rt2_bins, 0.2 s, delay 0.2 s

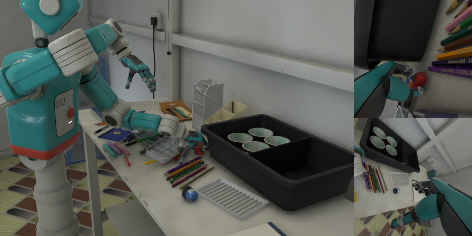R 297 48 292, 0 0 -100, 100 0 0, 63, tips 10 -8 81, 14 69 82, 3 70 83, -8 70 80, -19 69 68. L 410 281 14, 8 39 -92, -86 -44 -25, 15, tips 9 -17 82, 16 -42 83, 4 -42 83, -7 -26 43, -14 -26 39. Camera 666 -821 541, -27 90 -34, 96 29 0

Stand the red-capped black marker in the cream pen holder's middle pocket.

0 128 128 128 128 128 128 0 128 128 128 128 128 128 128 128 128 128 128 128 128 128 128 127 127 130 125 126 125 254 127 131 130 128 128 129 128 128 128 128 128 128 128 128 128
